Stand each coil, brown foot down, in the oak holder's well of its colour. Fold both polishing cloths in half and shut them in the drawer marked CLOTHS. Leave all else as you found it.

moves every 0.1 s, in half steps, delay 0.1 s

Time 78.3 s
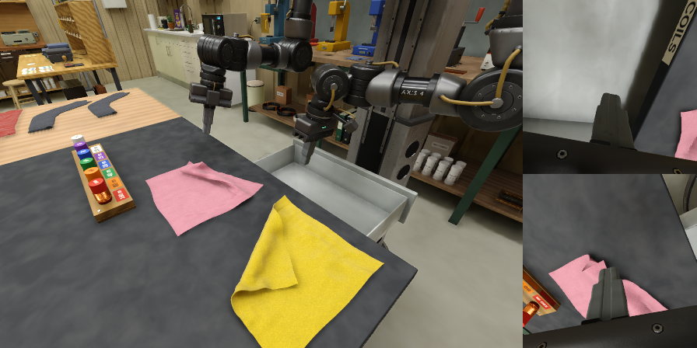C535 R456575410477595480590529533000e525534472 L524590388481598498424484437000e599534351

R487514475502486504500 L396488429497500504500
R487514477502486504500 L396488431
R487514479502484504500 L394488431497498504500
R487514479501486504500 L396488431e422494534
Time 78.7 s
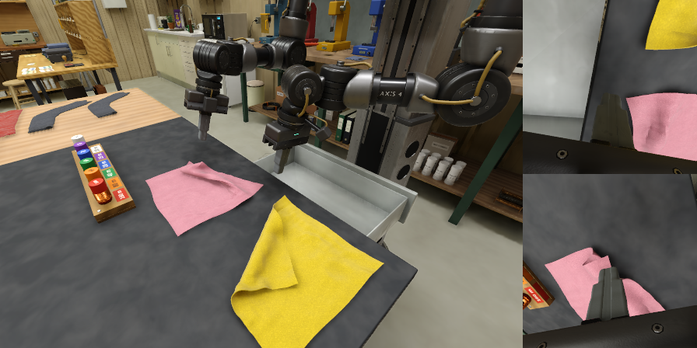C535 R453578406477595479586530542000e520533472 L505587375479598497424482437000e592535360

R490512481501486504500 L396488429497500506500e415490529
R490510481501486504500 L398488430e412484523
R492510485502486504500 L398488430499500504500
R492508485503488506500 L396486431499500504500
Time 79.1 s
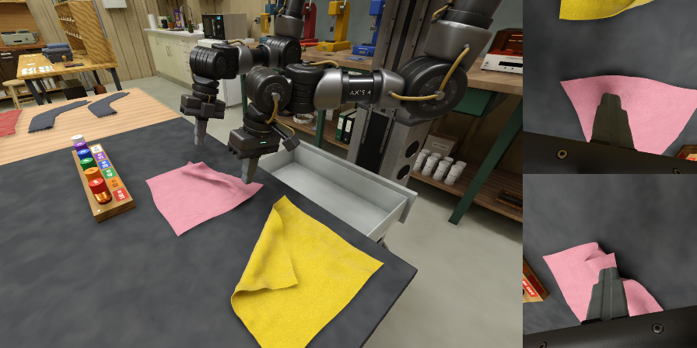C535 R451581402476595478580532550000e516532471 L485585362477597496425479437000e576533366

R492508487502488504500 L405488436499500504500
R493506489501488504500 L416488442499500506500e426474475
R494506489501488504500 L434490454e444478473
R497504490501490504500 L451492464501500504500e459482477
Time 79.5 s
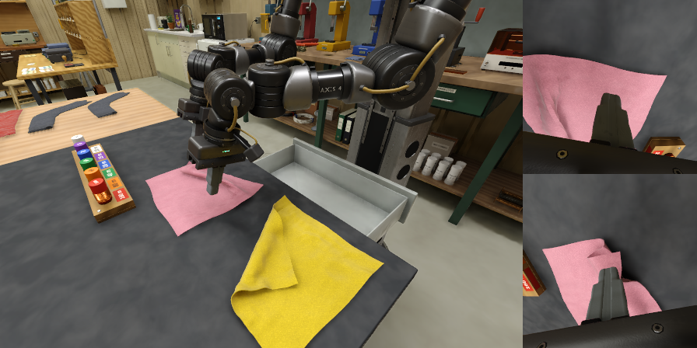C535 R450582400476594477576533556000e512531471 L469584352475597495425477437000e560528366

L471496480
hold
hold
hold
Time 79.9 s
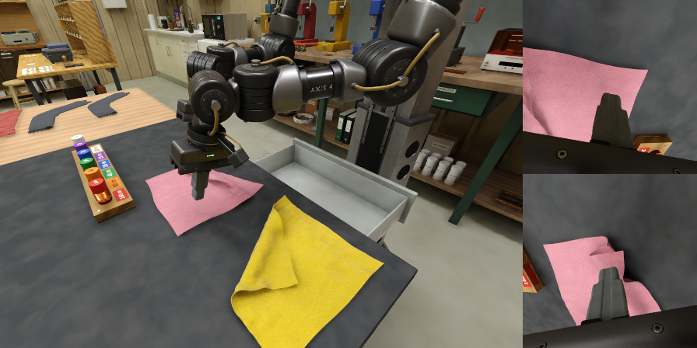C535 R449583399475594477573534559000e510530471 L462583347473596496426477437000e553525363

hold
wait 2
R500500498
hold
hold
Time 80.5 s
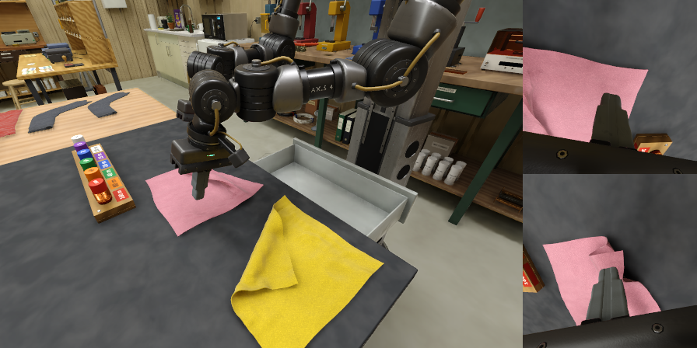C535 R449583399475594477573534559000e510531471 L462583347473596496426476437000e554525363

R497518490 L496520499500498502500
R494538483500498500500 L492540497e495496493
R491556479 L488558498501498504500
R490558483 L490560497
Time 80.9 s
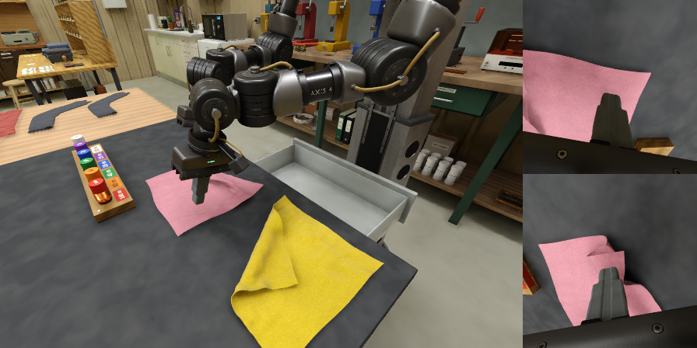C535 R449587396475594476572534560000e508530471 L461587347472596495427476437000e553525362

R493552491 L494554499
R498538496 L498540500500500502500
R500522500 L500522500
R502508502
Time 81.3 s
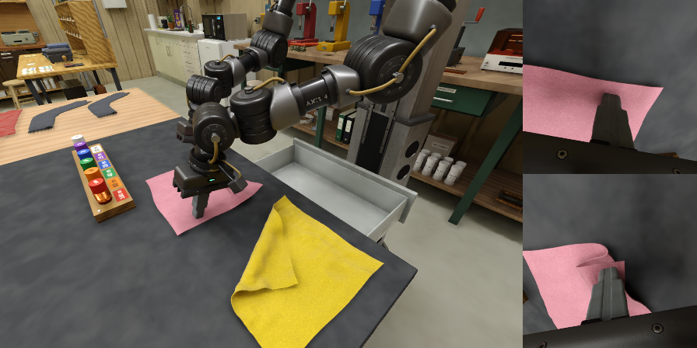C535 R447596395475594476572534560000e504528469 L460596346471596496427475436000e550523361

R510506515
R520504530
R530504545
R535504552
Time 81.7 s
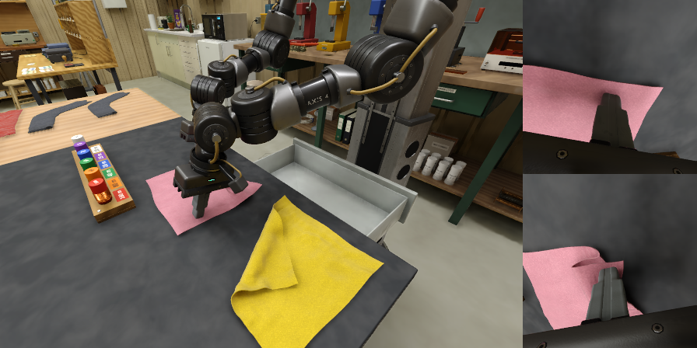C535 R450596398475594476572534560000e506529472 L460596346470595496427475436000e550523361

R535504556
R537504556
R535504556502500500500
R533500550502500500540 L502506500500500500540
